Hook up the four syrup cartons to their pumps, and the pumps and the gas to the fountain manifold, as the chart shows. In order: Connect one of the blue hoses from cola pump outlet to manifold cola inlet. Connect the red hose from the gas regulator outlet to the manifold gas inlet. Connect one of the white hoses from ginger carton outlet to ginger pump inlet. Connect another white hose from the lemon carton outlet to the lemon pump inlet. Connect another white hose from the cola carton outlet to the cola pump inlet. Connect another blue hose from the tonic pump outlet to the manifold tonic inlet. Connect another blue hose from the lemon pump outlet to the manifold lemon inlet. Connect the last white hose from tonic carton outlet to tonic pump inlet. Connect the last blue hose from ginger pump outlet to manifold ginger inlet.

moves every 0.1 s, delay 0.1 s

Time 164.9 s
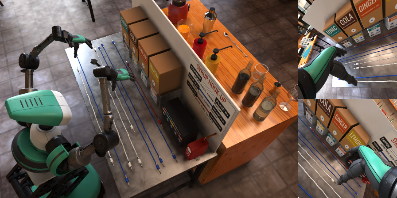C556 R466761451500600500574500568096t515488623i521606624m504606625r487607622l472604602e453766368 L401768519500600500426500432096t515512623i521394624m504394625r487393622l472396602e319775504

hold
Lm500502500
Li498500500m500519499r500511501l500502501
Li496500500m500544485r500542494l502524507
Li495500500m502556462r502564467l506554496
Lm502543456r503553448l507562468
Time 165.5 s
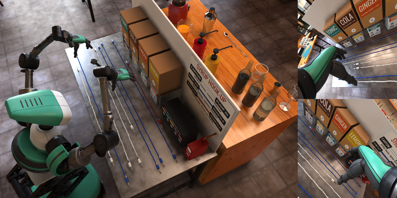C556 R466761451500600500574500568096t515488623i521606624m504606625r487607622l472604602e453766368 L401768519500600500426500432087t515512623i518395624m504426618r487421621l473409608e319775504

Li498500500m502519468r502525453l504539454
Ll502513465
Lm500501494l501500485
Lm500500495r500499497l501500497
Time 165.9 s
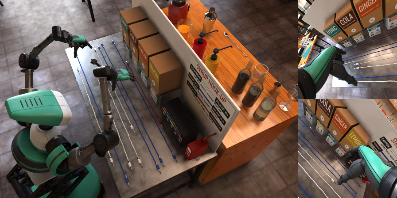C556 R466761451500600500574500568096t515488623i521606624m504606625r487607622l472604602e453766368 L401768519500600501426500432072t515512623i516395624m506456579r490460568l478461565e319775504

Rm500498500 Lr500500498l501500498
Ri498500500m500481499r500489501l500498501 Ll500500498
Ri496500500m500456485r500458494l502476507
Ri495500500m502444462r502436467l506446496 Ll500500498
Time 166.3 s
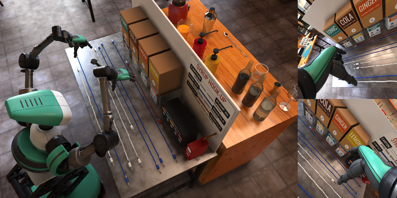C556 R466761451500600500574500568096t515488623i520606624m504595625r487600622l472603603e453766368 L401768519500600500426500432072t515512623i516395624m506456574r490460566l479461562e319775504

Rm502457456r503448447l507438468
Ri498500500m502481468r502476454l504461454
Rm501495486r501496475l502487462 Ll500500499
Rm500499493r500500493l500501483
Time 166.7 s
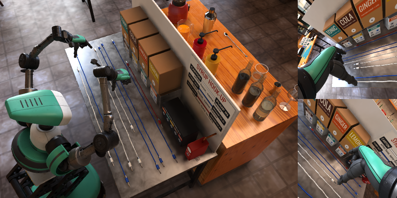C556 R466761451500600500574500568071t515488623i516604624m506544580r490540571l478538570e453766368 L401768519500600500426500432072t515512623i516395624m506456574r490460566l479461560e319775504

Rm500500495
R499496499r500500498 L499496499
R498489498l501500499e499494501 L498489498e506499502
R497481497501500499500e498486500 L497481497501500499500e508495503
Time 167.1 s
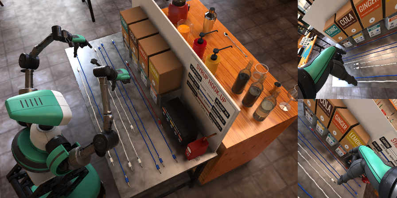C556 R466760451500600500574500568072t515488623i516605624m506544574r490540567l478539561e452766368 L401767519500600500426500432072t515512623i516395624m506456574r490460566l478461560e319775504

R496475497e496479499 L497476497e508489501
R497473498e494477501 L497473498e509485498
R499473499e493475501 L499473499e508482496
R501477500e494476499 L501477500e505481496
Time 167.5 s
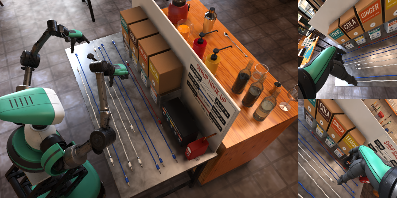C556 R464750449501600501574499568072t515488623i516605624m506544574r490540566l479539560e450757368 L400757518501600501426502432072t515512623i516395624m506456574r490460566l478461560e323771504

R501480500e495477497 L501480500e502481496
R500479500e494477497 L500479500e502481495
R500479501e494477498 L500479500e503482495
R500480501e494478498 L501480501e503482495
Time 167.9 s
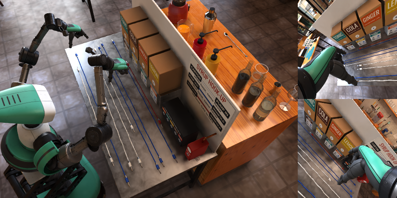C556 R464739449501600500574499568072t515488623i516605624m506544574r490540566l479539560e447747367 L400745518501600501426501433072t515512623i516395624m506456574r490460566l478461560e325762502

R501482501e495479498 L501482501e502483495
R501482501e495480499 L501482501e503484495
R501481501e495479499 L501482501e504484495
R501482501500500500500e495479499 L501482501e505485495
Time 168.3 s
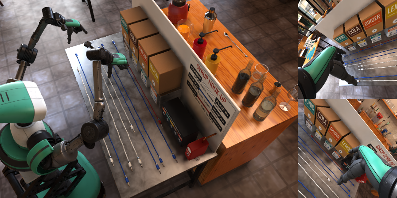C556 R465730450501600500574499568072t515488623i516605624m506544574r490540566l479539560e445737367 L400737518501600501426501432072t515512623i516395624m506456574r490460566l478461560e326754500

R502487501e497482498 L501486501e505488496
R502494501e499489499 L502494501499500501500e505495497
R502499501e501496500 L502500501e507501499
hold
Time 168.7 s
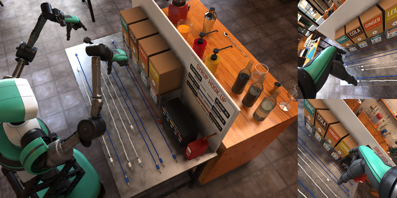C556 R465726450501600500574500568072t515488623i516605624m506544574r490540566l479539560e443730366 L401733519500600500426500433072t515512623i516395624m506456574r490460566l478461560e328749498

R500499501500500500500 L501499501
R499499500
hold
R494498496500500500500
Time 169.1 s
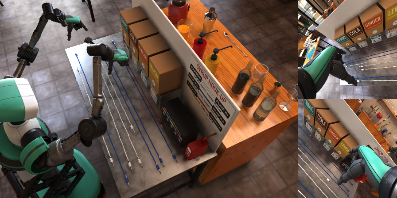C556 R466727451500600500574500568072t515488623i516605624m506544574r490540566l479539560e444730367 L401733519500600500426500433072t515512623i516395624m506456574r490460566l478461560e329750498

R480498490
R472499487
R481499490
R493498496
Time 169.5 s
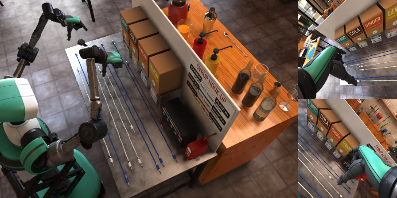C556 R458727447501600500574499568072t515488623i516605624m506544574r490540566l479539560e445730363 L401733519500600500426500433072t515512623i516395624m506456574r490460566l478461560e329750498

hold
hold
hold
hold
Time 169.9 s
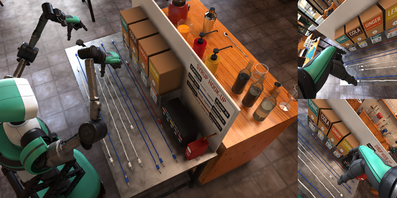C556 R457726447500600500574500568072t515488623i516605624m506544574r490540566l479539560e445730363 L401733519500600500426500433072t515512623i516395624m506456574r490460566l478461560e329750498

R499498499
hold
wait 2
R499499500
R497500503501499502500
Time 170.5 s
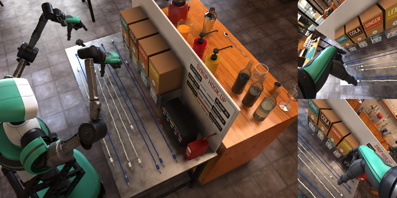C556 R457726447500600500574500568072t515488623i516605624m506544574r490540566l479539560e445730363 L401733519500600500426500433072t515512623i516395624m506456574r490460566l478461560e329750498

R495503506504498504500
R492505510506497506500e503503496
R488507513508496508500e504504495
R484507516510495511500e506508496
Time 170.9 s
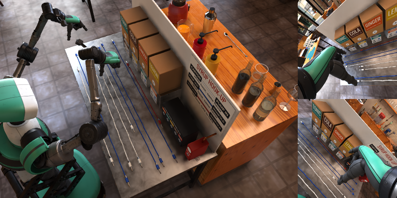C556 R455727450495600505572500570072t515488623i516605624m506544574r490540566l479539560e445731362 L401733519500600500426500433072t515512623i516395624m506456574r490460566l478461560e329750498

R479507519512494515500e507511496
R475506520514494519500e507510494
R470505520515494522500e508513492
R466500518516495526500e509515492
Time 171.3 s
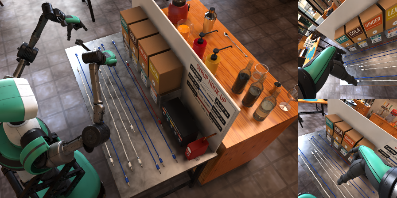C556 R445730458473594520565503576072t515488623i516605624m506544574r490540566l479539560e448735360 L401733519500600500426500433072t515512623i516395624m506456574r490460566l478461560e329750498

R464495516517496531500e510518492
R463489512517496536500e510519490
R465483508516497541500e509518488
R470477504514499545500e508518485
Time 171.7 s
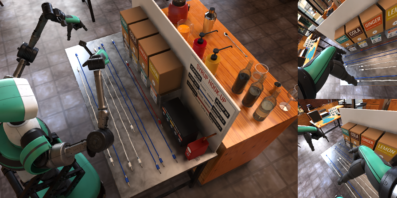C556 R430729465440572535558509581072t515488623i516605624m506544574r490540566l479539560e452742357 L401733519500600500426500433072t515512623i516395624m506456574r490460566l478461560e329750498

R478472500512500550500e508520485
R489467496511501554500e508523485
R502465493509502557500e507524484
R516468491506503559500e505522482
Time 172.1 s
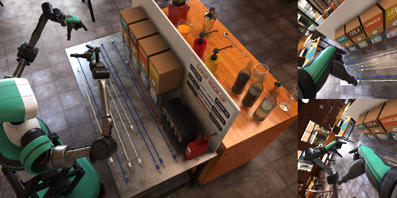C556 R417713467410499543541532586072t515488623i516605624m506544574r490540566l479539560e455750351 L401733519500600500426500433072t515512623i516395624m506456574r490460566l478461560e329750498

R531472489504504562500e504522482
R543478487503504564500e503522482
R554490485501505565500
R561497481501505564500
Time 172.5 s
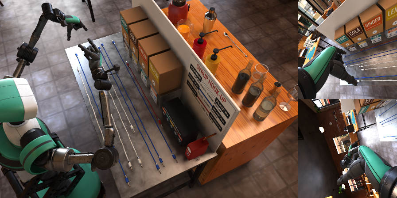C556 R427699463440434545512548587072t515488623i516605624m506544574r490540566l479539560e457759343 L401733519500600500426500433072t515512623i516395624m506456574r490460566l478461560e329750498

R562509477502505564500
R559521473503506563500
R554530470503507561500
R547538468504508558500
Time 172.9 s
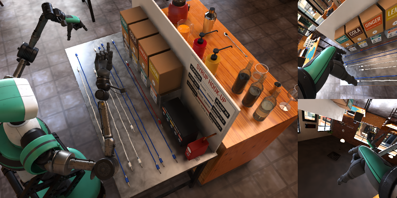C556 R457699455524414545473539588072t515488623i516605624m506544574r490540566l479539560e456767334 L401733519500600500426500433072t515512623i516395624m506456574r490460566l478461560e329750498

R539545466505510555500
R530550464505512551500
R522553462504513547500
R515554462503515543500
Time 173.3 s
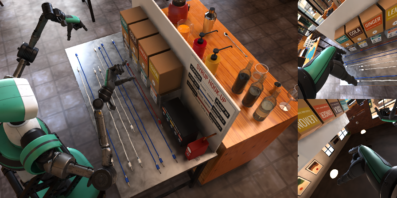C556 R480722438590469532466501594072t515488623i516605624m506544574r490540566l479539560e454771325 L401733519500600500426500433072t515512623i516395624m506456574r490460566l478461560e329750498

R509553462502517539500e494506486
R503551462500518535500e494504487
R499547462499518531500e494502488
R496541463499518527500e494500489
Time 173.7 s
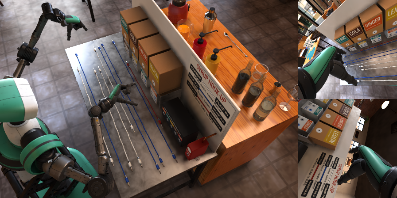C556 R485748421596526510494486599072t515488623i516605624m506544574r490540566l479539560e450773316 L401733519500600500426500433072t515512623i516395624m506456574r490460566l478461560e329750498

R494537465498517523500e495502492
R493530468497516518500e496501494
R493525472496515515500
R493519477497512512500
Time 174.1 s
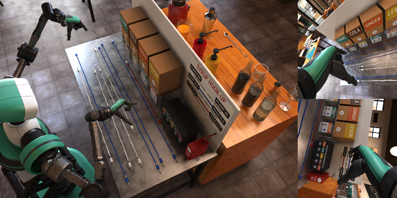C556 R482766405581557487523491597072t515488623i516605624m506544574r490540566l479539560e447773311 L401733519500600500426500433072t515512623i516395624m506456574r490460566l478461560e329750498

R493515482498510509500
R495510486498508507500
R496506491498505504500
R498502496499502502500
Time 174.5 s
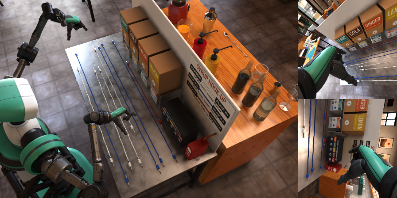C556 R479774396569567473538499593072t515488623i516605624m506544574r490540566l479539560e446772309 L401733519500600500426500433072t515512623i516395624m506456574r490460566l478461560e329750498

hold
hold
hold
hold
R501500501
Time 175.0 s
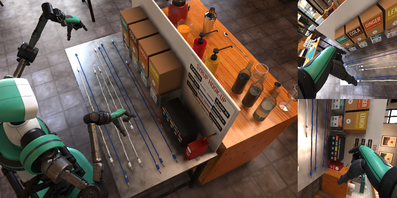C556 R478774395567568471540500592072t515488623i516605624m506544574r490540566l479539560e446772309 L401733519500600500426500433072t515512623i516395624m506456574r490460566l478461560e329750498

hold
hold
L498499498
Rt500506501i500495501 L489499490t500494501i500505501e487500504
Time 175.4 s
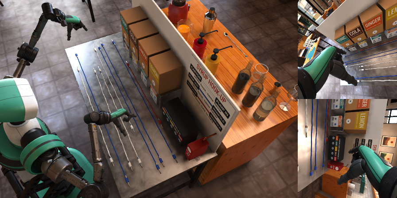C556 R479774395567568471540500592072t515488623i516605624m506544574r490540566l479539560e446772309 L401733519500600500426500433072t515512623i516395624m506456574r490460566l478461560e329750498

Rt500511501i500489501 L479499481t500489501i500511501e475499505
Rt500512501i500488501e500501500 L474499477t500488501i500511501e469495504
Rt500511500i499487496 L475500478t500489500i499513496e471495503
Rt500510494i499487487 L485500487t500490494i499513488e482497501
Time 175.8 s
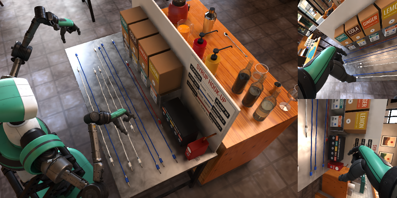C556 R479775395567568471540500592054t515499624i516594625m506544574r490540566l479539560e446772309 L392733511500600501426501432055t515501624i516406625m506456574r490460566l478461560e321749500

Rt500512487i501487483 L495499495t500488487i501514483
Rt500511484i501490487 Lt500489483i501510486
Rt501509487i502490494 Lt501491487i502510493
Rt501511493i501490499 Lt501489493i501510498
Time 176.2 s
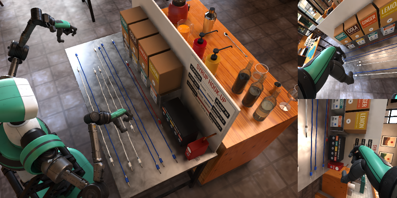C556 R479774395567568471540500592033t516513613i516578609m506544574r490540566l479539560e446772309 L390733509500600501426500432033t516488613i516422609m506456574r490460566l478461560e316748500

Rt501510497i500495499 Lt501489498i500505500
R499500499t500505499i500496500 Lt500495499i500504500
R499500499t500501500 L500499500t500499500
Lt500501500
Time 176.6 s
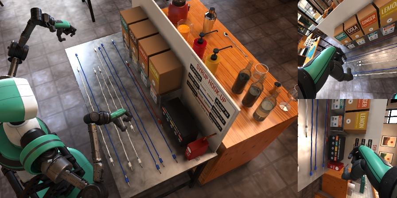C556 R479774395567568471540500592018t516523606i517569608m506544574r490540566l479539560e446772309 L390733509500600500426500433018t517476606i517431607m506456574r490460566l478461560e316748500

Rt500501500 Lt500499500
Rt500501499i500498499 Lt500499500i500502500
Rt501504499i501495498m500500498r500501498l500500498 Lt501495498i501506498m500500498r500499498l501499498
Rt500501500i500499500m501500500r500501500l500500499 Lt500499500i500501500m501500500r500499500l501500500 B502501498
Rt501501500i500501500m500500501 Lt501499500i500499500m500500501 B507505493
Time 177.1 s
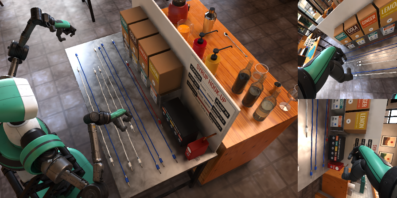C556 R478774395567568471540500592016t517524606i517567607m506544574r490540566l479539560e446772309 L390733509500600500426500433015t517475606i517433607m506456574r490460566l478461559e316748500

Rm500500501r500500501l500500501 Lm500500501r500500501l500500501 B513510486
Ri500502500 B520514479
L500502504 B526518473
B532522468
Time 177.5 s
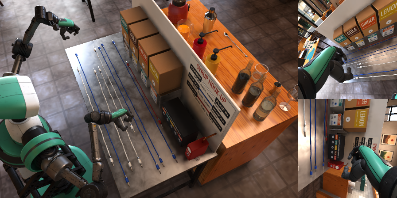C556 R480774394566568469542500591015t517525606i517567607m506543574r490540566l479539559e445772311 L394732511500600501424500435015t518474606i517433607m506456574r490460566l479461560e322748507

B535524463
B537526461
B538526460
B538526461
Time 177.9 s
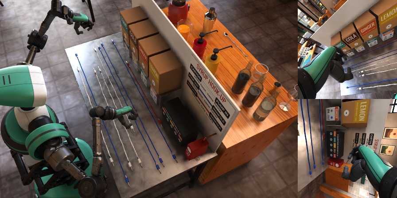C556 R486774397562568462553500585015t517525606i517568607m506544574r490540566l479539560e441772317 L415733523500600500417500444015t518474606i517432607m506456574r490460566l479461560e340748525

B536524463
B532522467
B527519472
B521515478
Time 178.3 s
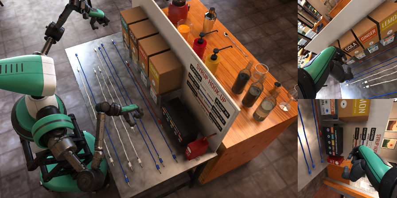C556 R492775399557568455562500579015t517525606i517568607m506544574r490540566l479539560e438772324 L435733532500600500411500454015t518474606i517432607m506456574r490460566l479461560e361748542

B514510485
B507505493
hold
hold
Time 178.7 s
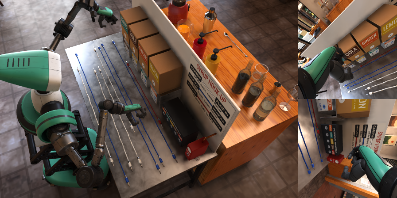C556 R494775400555568452565500576015t517525606i517568607m506544574r490540566l479539560e437772327 L444733535500600500409500458015t518474606i517432607m506456574r490460566l479461560e371748549

hold
hold
hold
hold
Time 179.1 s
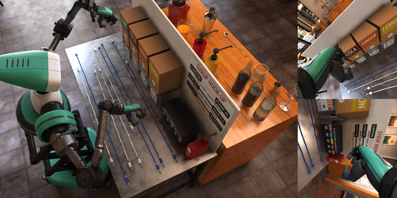C556 R494774399555568452565500576015t517525606i517568607m506544574r490540566l479539560e437772327 L444733535500600500409500458015t518474606i517432607m506456574r490460566l479461560e371748549

hold
hold
hold
Le507506499
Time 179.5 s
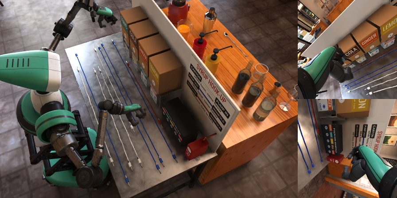C556 R494774399555568452565500576015t517525606i517568607m506544574r490540566l479539560e437772327 L444733535500600500409500458015t518474606i517432607m506456574r490460566l479461560e371748549

hold
hold
hold
hold
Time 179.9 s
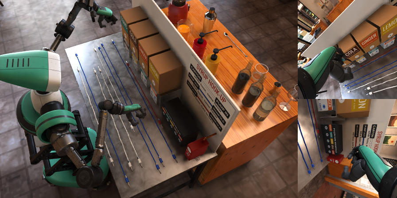C556 R494774399555568452565500576015t517525606i517568607m506544574r490540566l479539560e437772327 L444733535500600500409500458015t518474606i517432607m506456574r490460566l479461560e373749548

Re502505502
Re504510504
Re506515507
Re508520511
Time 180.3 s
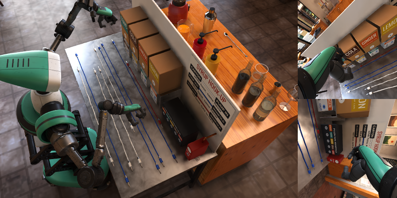C556 R494774399555568452565500576015t517525606i517568607m506544574r490540566l479539560e438774328 L444733535500600500409500458015t518474606i517432607m506456574r490460566l479461560e373749548

Re509524513
R499500500e509526516
Re510528519
Re507521515
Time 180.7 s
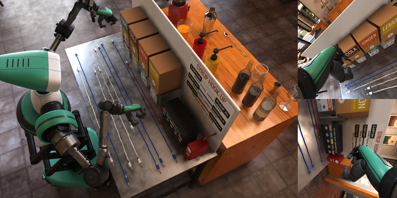C556 R494774399555569453565500576015t517525606i517568607m506544574r490540566l479539560e442784333 L444733535500600500409500458015t518474606i517432607m506456574r490460566l479461560e373749548

hold
hold
hold
hold
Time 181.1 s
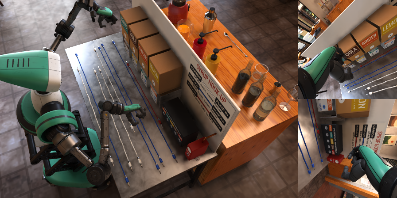C556 R494774399555568452566500576015t517525606i517568607m506544574r490540566l479539560e443790337 L444733535500600500409500458015t518474606i517432607m506456574r490460566l479461560e373749548

R507509496500502500500t500501500i500499500 L495517512504500502500t500499500i500501500e483503508
R514519491500505500500t500502500i500498500 L491534524508500504500t500498500e464507515
R515522490500506500500t500509498i501492497m500500498r500500498l500500498 L488541530509500504500t500492497i501507497m500500498r500500498l500500498e465513515
R515521490500506500500t500503500i500497500m500500501r500499500l501500500 L488540530509501504500t500498500i500501500m500500501r500500501l501500500e471517512
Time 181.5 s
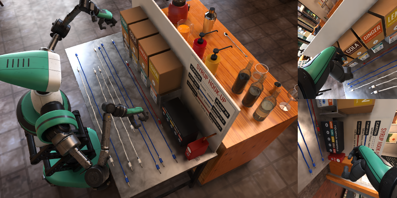C556 R498780396553569450569500572014t518527606i517567607m506543574r490540566l479539560e441790335 L441742542496600508409500458013t518473606i517433607m506457574r490460566l479461560e365751551

R516521489500506499500t500507498i501494498m500500499r500500499l500500499 L489540529510501504500t500494498i501506498m500500499r500500499l501500499
R516521489500506499500t500497502i500501502m500500501r500500501l500500501 L490540528510500504500t500502502i500499502m500500501r500500501l500500501
R516521489500506500500t500501500i500497500 L489540528510500504500t500499500i500503500r500500499l500500499
R515522489500506500500t500497502i499502502 L489541529509500505500t500503502i500498502r500500501l500500501
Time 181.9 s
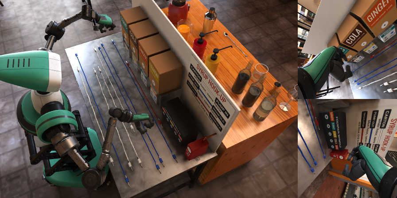C556 R504788392549568446575500566005t517532605i518562606m506543573r490540565l478539559e438792331 L437758553491597521409501458006t518468605i518438606m506457573r490460565l479461559e353759556

R515522489500506500500 L489540529509500505500
R515521489499506500500 L489540528510501504500i500498501
R516521490500506499500t500499500i500501500 L489540528510501504500
R516522489500506499500 L489541529510500504500
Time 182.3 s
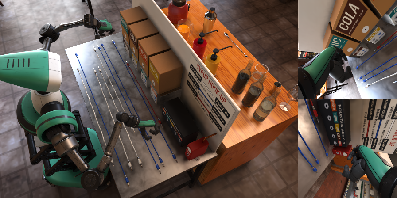C556 R511799387542568440581500558009t517530607i518564608m506543574r490540566l478539559e436793331 L431778568484592537409500459010t518471607i518436608m506457574r490460566l479461560e342765557

R516522489500506500500 L489541529510500504500
R515522490500506500500 L489541528509501504500
R516521491500505499500 L489541528509501504500
R517521491500504500500 L489540529510500504500
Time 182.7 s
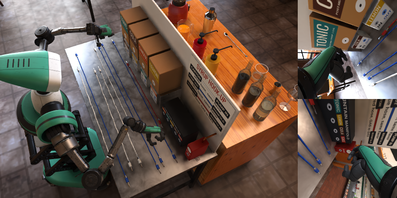C556 R518809382537569437586500550009t517529606i518564608m506543574r490540566l478539559e435796332 L427795582478584549409500460010t518471607i518436608m506457574r490460566l479461560e333769556

R517521492500504500500 L491539531509500504500
R518521493500503499500 L494538532508500503500
R519520494500503499500 L498536534507500503500
R519521495 L501534536507501502500
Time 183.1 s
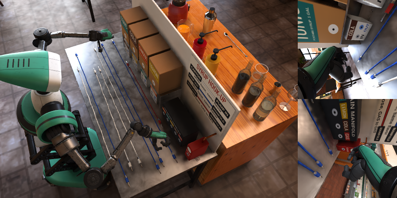C556 R526818378533568435589500545009t517529606i518564608m506543574r490540566l478539559e436800334 L423812596473576559409500459010t518471607i518436608m506457574r490460566l479461560e329772556

R519521496500501500500 L505532539506501502500
R519520496500501500500 L507530540504500501500
R519520496500502499500 L509528541504500501500e521507502
R518519496 L509526539504501501500
